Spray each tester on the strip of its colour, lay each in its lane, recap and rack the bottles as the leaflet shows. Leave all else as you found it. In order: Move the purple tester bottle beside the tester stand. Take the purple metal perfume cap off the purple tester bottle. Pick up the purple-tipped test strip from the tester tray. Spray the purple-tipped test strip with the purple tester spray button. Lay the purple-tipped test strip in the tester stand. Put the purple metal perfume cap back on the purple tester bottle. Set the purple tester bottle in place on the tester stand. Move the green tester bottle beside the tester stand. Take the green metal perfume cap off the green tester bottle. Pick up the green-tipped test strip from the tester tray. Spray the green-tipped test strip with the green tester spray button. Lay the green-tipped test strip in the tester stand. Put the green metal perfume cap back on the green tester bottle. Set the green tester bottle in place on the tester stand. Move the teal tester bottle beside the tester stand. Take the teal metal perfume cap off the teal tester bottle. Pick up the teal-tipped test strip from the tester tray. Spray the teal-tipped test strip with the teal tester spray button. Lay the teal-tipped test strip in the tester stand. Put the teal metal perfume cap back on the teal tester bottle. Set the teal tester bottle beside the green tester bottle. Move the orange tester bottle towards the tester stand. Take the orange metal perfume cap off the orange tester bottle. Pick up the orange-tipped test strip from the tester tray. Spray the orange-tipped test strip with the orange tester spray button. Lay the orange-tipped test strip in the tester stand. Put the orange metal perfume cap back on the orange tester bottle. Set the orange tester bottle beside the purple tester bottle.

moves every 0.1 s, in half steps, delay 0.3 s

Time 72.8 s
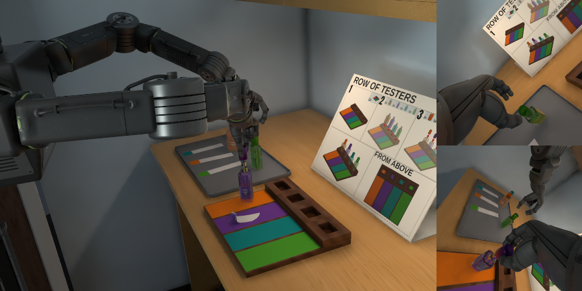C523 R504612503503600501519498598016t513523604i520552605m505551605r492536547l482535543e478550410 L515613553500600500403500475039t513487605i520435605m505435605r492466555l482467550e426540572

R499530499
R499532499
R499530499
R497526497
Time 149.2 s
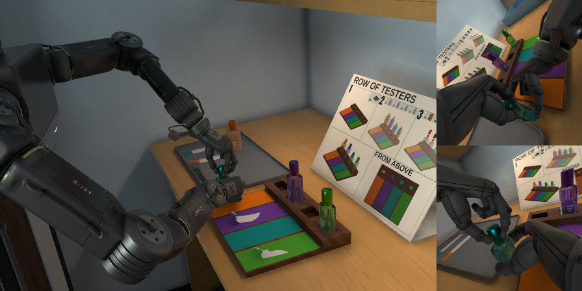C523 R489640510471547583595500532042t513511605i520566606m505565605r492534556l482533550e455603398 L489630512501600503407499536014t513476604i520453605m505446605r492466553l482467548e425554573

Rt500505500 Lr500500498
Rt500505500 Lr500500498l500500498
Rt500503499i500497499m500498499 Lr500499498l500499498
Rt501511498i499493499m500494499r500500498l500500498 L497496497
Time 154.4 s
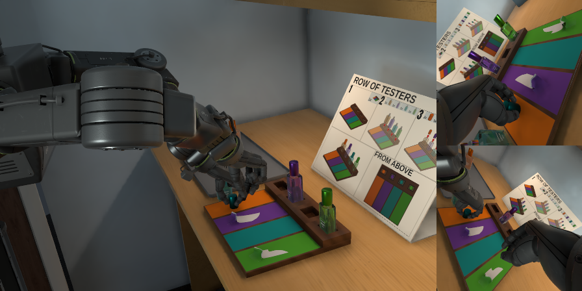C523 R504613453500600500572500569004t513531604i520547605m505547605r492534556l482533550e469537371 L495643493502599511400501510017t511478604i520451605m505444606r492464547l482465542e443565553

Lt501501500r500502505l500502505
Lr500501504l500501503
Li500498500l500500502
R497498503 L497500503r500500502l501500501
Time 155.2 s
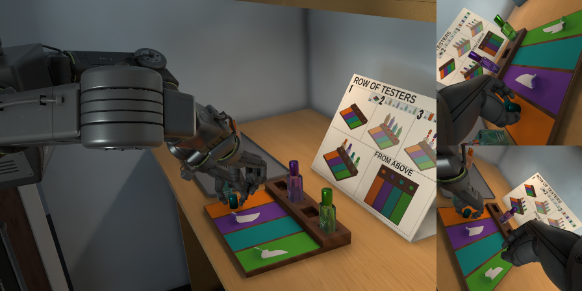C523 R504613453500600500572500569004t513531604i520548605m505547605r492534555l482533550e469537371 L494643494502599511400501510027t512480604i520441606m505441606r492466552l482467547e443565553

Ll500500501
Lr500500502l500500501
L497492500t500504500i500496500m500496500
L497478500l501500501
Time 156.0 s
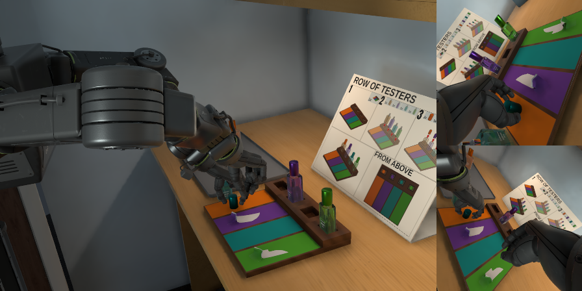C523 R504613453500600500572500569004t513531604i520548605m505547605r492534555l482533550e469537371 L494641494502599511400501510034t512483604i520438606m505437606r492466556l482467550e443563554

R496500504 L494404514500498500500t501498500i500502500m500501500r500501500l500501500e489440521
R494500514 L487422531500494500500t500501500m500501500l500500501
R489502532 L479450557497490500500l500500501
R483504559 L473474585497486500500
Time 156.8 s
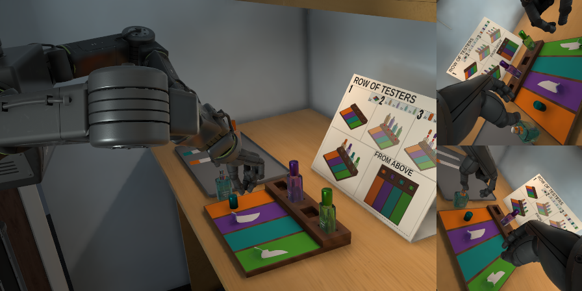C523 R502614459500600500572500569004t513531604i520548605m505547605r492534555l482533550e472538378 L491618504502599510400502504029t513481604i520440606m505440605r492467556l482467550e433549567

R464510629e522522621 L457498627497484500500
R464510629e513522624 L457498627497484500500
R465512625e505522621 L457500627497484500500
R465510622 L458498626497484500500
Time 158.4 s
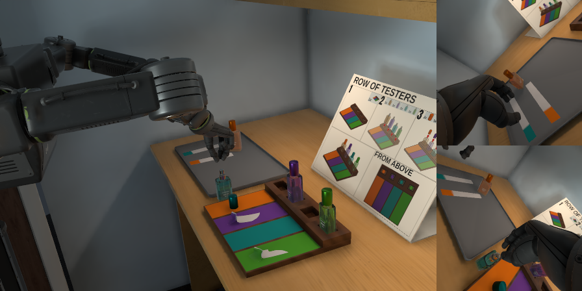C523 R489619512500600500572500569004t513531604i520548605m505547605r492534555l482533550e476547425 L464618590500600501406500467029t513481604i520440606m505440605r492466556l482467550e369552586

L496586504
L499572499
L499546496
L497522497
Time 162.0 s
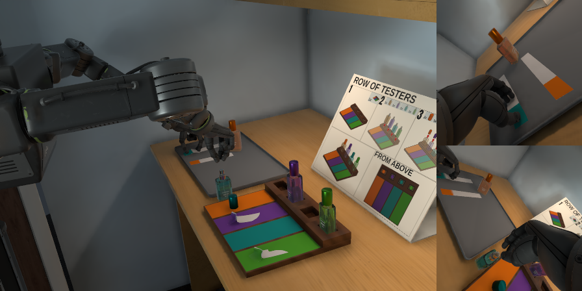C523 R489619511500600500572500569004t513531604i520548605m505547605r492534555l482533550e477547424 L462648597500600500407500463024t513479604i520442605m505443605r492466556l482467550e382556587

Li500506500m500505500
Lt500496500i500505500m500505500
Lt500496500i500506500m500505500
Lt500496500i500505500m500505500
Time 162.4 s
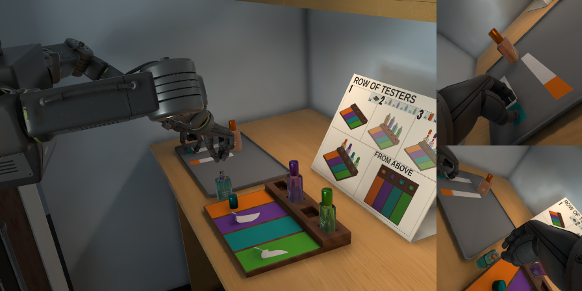C523 R489619511500600500572500569004t513531604i520548605m505547605r492534555l482533550e477547424 L461648597500600500407500463014t513476604i520449605m505449605r492466556l482467550e382556587

Lt500495500i500505500m500505500
Lt500495500i500505499m500505500
Lt500494500i500505499m500506500
Lt500493500i499505499
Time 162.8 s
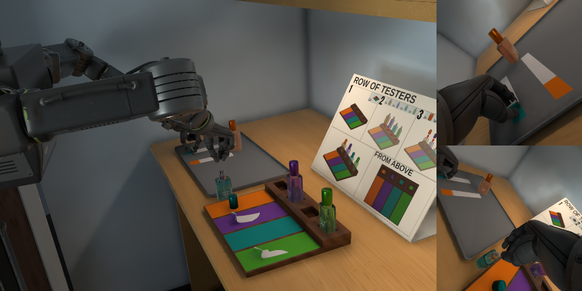C523 R489619511500600500572500569004t513531604i520548605m505547605r492534555l482533550e477547424 L461648597500600500407500463005t513472605i520456605m505455605r492466556l482467550e382556587

Lt500493498i499503499m500503498l500500499
L497502500t501485496i498506498m499506497r500500498l500500498
L497494500t502480492i497508496m499509495
L499478501r500500497l501500498
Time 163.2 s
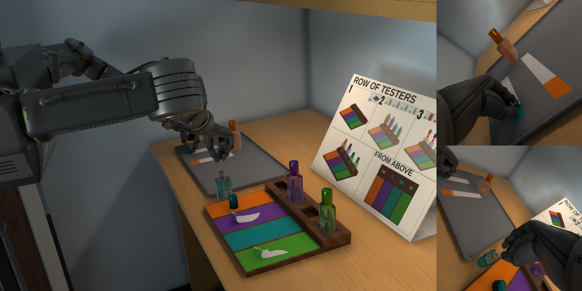C523 R489619511500600500572500569004t513531604i520548605m505547605r492534555l482533550e476547424 L461648596500600500407500463000t512471606i521459605m506460606r492466556l482467550e382556587

L500456500t502481493l501500498
L499436499r500500498
L497428494r500500498l500500498
L497438494i497508497r500500498l500500498
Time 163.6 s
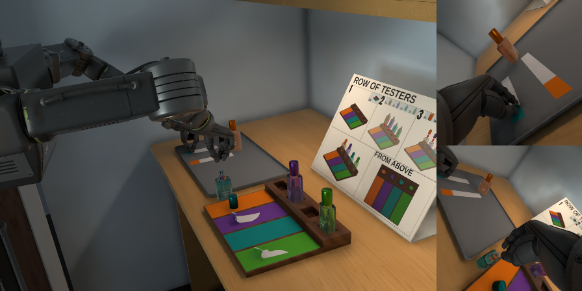C523 R489619512500600500572500569004t513531604i520548605m505547605r492534555l482533550e477547424 L461646597499600500407500463000t512469605i520460605m502462605r492466553l482467548e380555587

L499456496r500500498
L499474499r500500498l500499498
Lr500500498
Lr500499498
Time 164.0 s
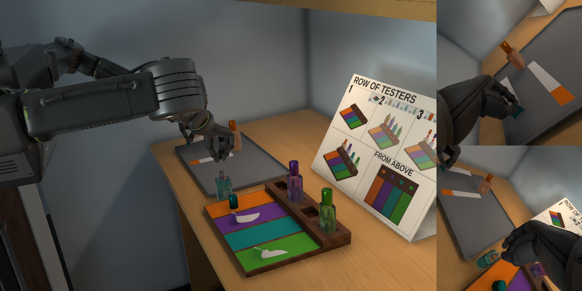C523 R489619511500600500572500569004t513531604i520548605m505547605r492534555l482533550e477547424 L461635597500600500407500463000t513469605i521460605m502462605r492466551l482467546e375553587

Ll500499499
hold
Lr499499499l500499499
L499498493497500500500
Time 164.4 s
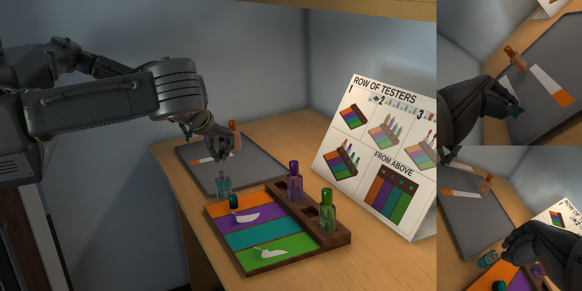C523 R489619512500600500572500569004t513531604i520548605m505547605r492534555l482533550e477547424 L461633597500600500407500463000t513469605i521461605m503463605r492466548l482466544e374553586

L502498485492498500500
L506494468482494501500r500499499
L512492445472490502500
L516490423465488503500
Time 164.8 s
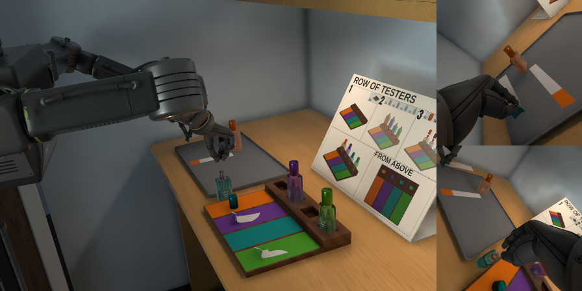C523 R489619512500600500572500569004t513531604i520548605m505547605r492534555l482533550e477547424 L461633596500600499407500463000t513469605i521461605m503463605r491465548l482465543e374553586

L520488400459488503500
L521486388457486504500
L522486382455486504500e535496503
L523486381455486504500e539494504
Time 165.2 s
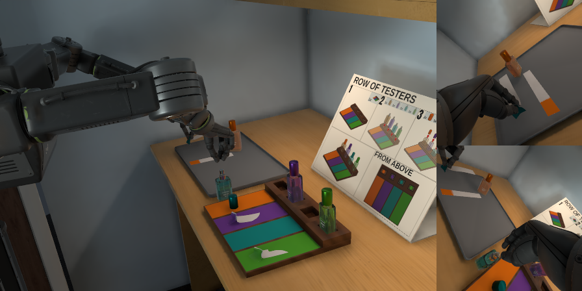C523 R489619512500600500572500569004t513531604i520548605m505547605r492534555l482533550e477547424 L463632586499599483409492459000t513469605i521461605m503463605r492464547l482465543e376553587

L523486381456486502500
L523486381456486502500
L523486381456486502500
L522488379455486504500
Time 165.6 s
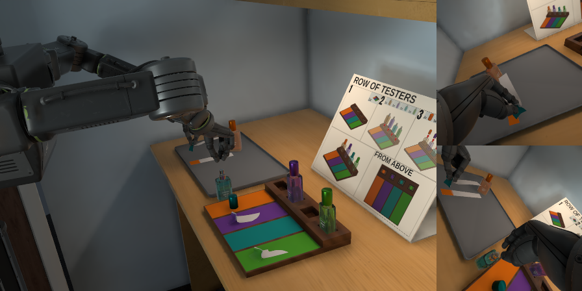C523 R489619512500600500572500569004t513531604i520548605m505547605r492534555l482533550e477547424 L468630566500591458413479455000t513469605i521461605m503463605r492464547l482465543e382552587

L522488379456488502500
R499502499 L520488383456488502500
R500508497 L520490392457488504500e553506492
R500514497 L518494402462488503500
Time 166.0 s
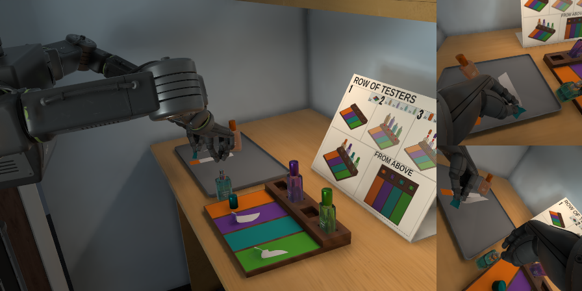C523 R489619512500600500572500569004t513531604i520548605m505547605r492534555l482533550e477547424 L472628545503577436418465455000t513469605i521461605m503463605r492464547l482465543e389553586

R502518496 L519494412470490503500
R500516497 L513498426480494502500
R500510497 L511496444489496500500
L506498465496498498500
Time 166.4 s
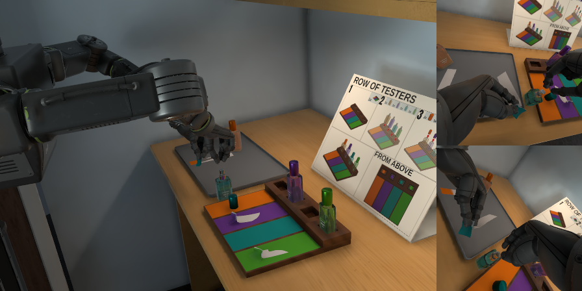C523 R489621512500600500572500569004t513531604i520548605m505547605r492534555l482533550e476549425 L476626527506560420422453459000t513469605i521461605m503463605r492464547l482465543e398555585

R499500499
hold
hold
hold
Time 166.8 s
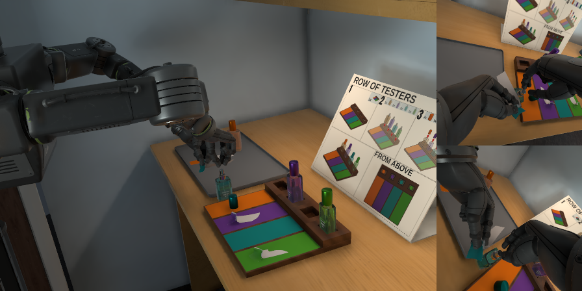C523 R489623511500600500572500569004t513531604i520548605m505547605r492534555l482533550e476550425 L478625518508554416423450460000t513469605i521461605m502463605r492464547l482465543e401557584

hold
hold
hold
hold
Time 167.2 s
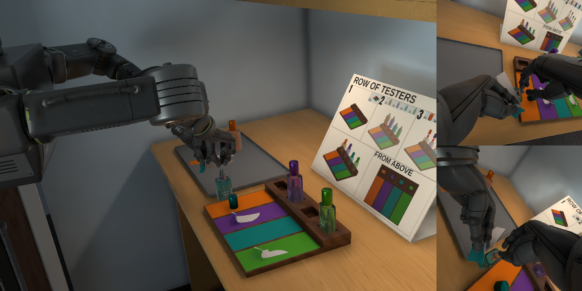C523 R489623512500600500572500569004t513531604i520548605m505547605r492534555l482533550e476550425 L478625518508554416423450460000t513469605i521461605m502463605r492464547l482465543e401557584

hold
hold
L497500497
hold
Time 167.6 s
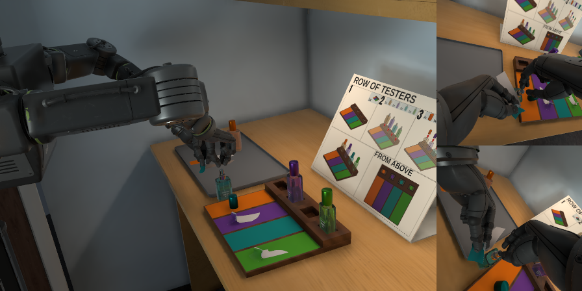C523 R489623512500600500572500569004t513531604i520548605m505547605r492534555l482533550e476550425 L478625518508554416423450460000t513469605i521461605m502463605r492464547l482465543e401557584

hold
hold
R499506499t500504500i500495500m500495500
R497514500e498508507
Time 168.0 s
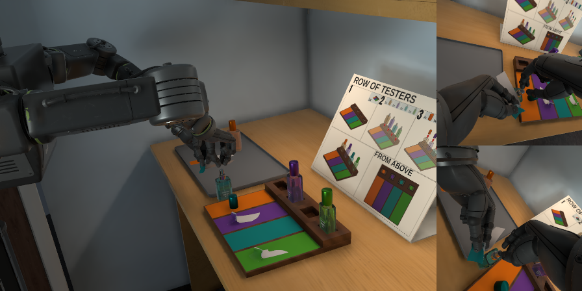C523 R489623512500600500572500569004t513531604i520548605m505547605r492534555l482533550e476550425 L478626518508554416423450460000t513469605i521461605m503463605r492464547l482465543e401557584

R497522500t500504500i500495500m500495500e497510511
R496526498t500503499i500498499m500498499
R496524498t501510497i499495498m499495498r500500499l500500499
R497522497t502517493i498492496m499493496r500500497l500500498
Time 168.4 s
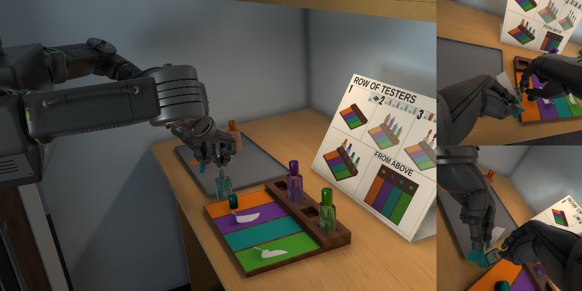C523 R489624512500600500572500569000t513534604i520544606m506543605r492534555l482533550e476551426 L478626518508554416423451460000t513469605i521461605m503463605r492464547l482465543e401557584

R497518497t502521491i497490496m499491496l501500498
Rl501500498
R500508497r500500498l501500498
R501502499
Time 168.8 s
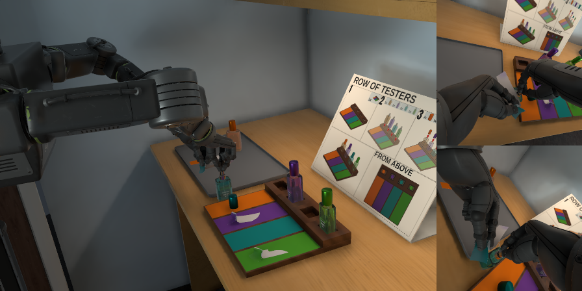C523 R489627512500600500572500569000t513536604i520541605m505540604r492534553l482533549e476552426 L478625518508554416423451460000t513469605i521461605m503463605r492464547l482465543e402557584

R500482497t502512494i498496497m500498498r500500499
R500462497t501500498i500505500m500506500r500500502l500500501
R499452499t500491501i500507500m500512502l500500503
R499452499t499490501i500509500
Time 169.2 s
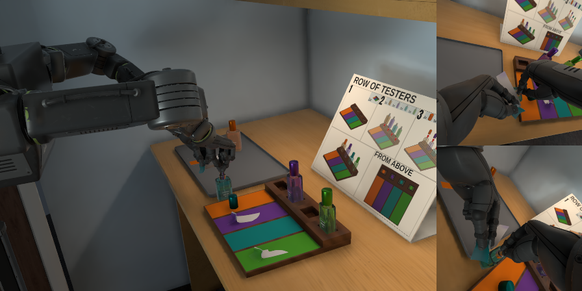C523 R489627512500600500572500569000t513537604i520541605m505539604r492534551l483533547e476552426 L478626518508554416423451460000t513469605i521461605m503463605r492464547l482465543e402557584

R497468497i500506500m500507501r500500502
R497484497l500500501
hold
Rr500500501
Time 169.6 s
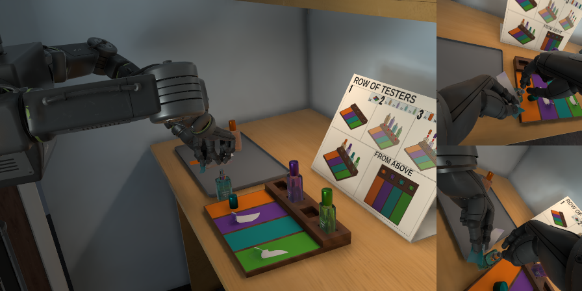C523 R489620512500600500572500569008t512530604i520550605m505550605r492534554l483533549e476548425 L478626518508554416423451460000t513469605i521461605m503463605r492464547l482465543e402557584

hold
hold
R502496487500502500500t500493500i500506500m500506500e500490494
R508496473t500488500i500512500m500512500
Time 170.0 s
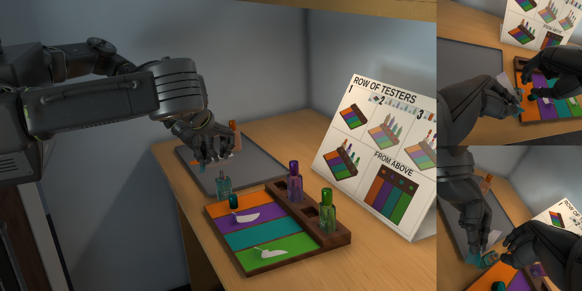C523 R489619512500600500572500569012t512528604i520551605m505552605r492533555l482533550e476547425 L478626518508554416423450460000t513469605i521461605m503463605r492464547l482465543e402557584

R520494448500504500500t500487500i500512500m500512500 L499496499
R528492425500506500500 L497492500
R541492400500508500500e511488414 L495480507
R546492384500510500500e505480400 L494468514
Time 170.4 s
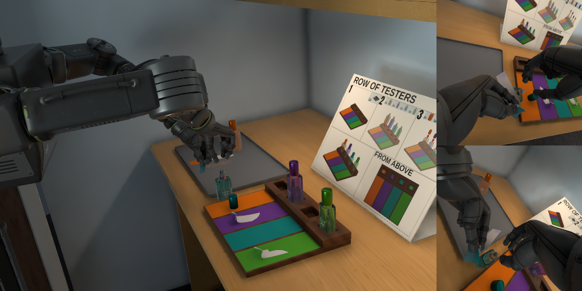C523 R490619510500600500573500569028t512519604i520560605m505560605r492533555l482533550e477546422 L478626518508554416423451460000t513469605i521461605m503463605r492464547l482465543e401558584

R550490377500510500500 L497460508507502499500e488476505
R550490375500510500500 L502462493517506498500
R553488375500508500500 L513470458528510498500
R555490373499508501500 L524480426537512496500
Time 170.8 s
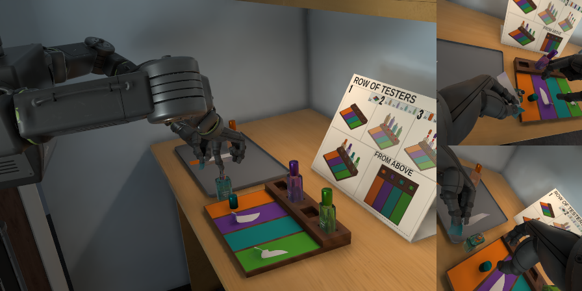C523 R497617493501600500576499565039t512513604i520565605m505565605r492533555l482533550e478543405 L478622520508555417423451460000t513469605i521461605m503463605r492464547l482465543e399555585

R555490373499508501500e476484403 L535488400543514493500
R553490372499508501500e470482405 L540490384546514493500
R552490373500508500500e467488411 L542492377546514493500
R550488375500510500500e464490416 L540490373546514493500
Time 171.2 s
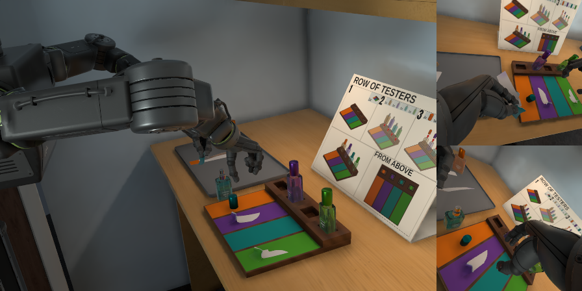C523 R507616472501600500579499561039t512513604i520565605m505565605r492533555l482533550e475541387 L480618513504568426420458457000t513469605i521461605m503463605r492464547l482465543e409554582

R552488373500510500500 L540492373546514493500e642482383
R552488376500510500500e461508425 L540492373546514493500e634480365
R553490375499508499500 L540494373546514493500e618478353
R552490376499508499500e475508458 L539496374546514493500e603468337
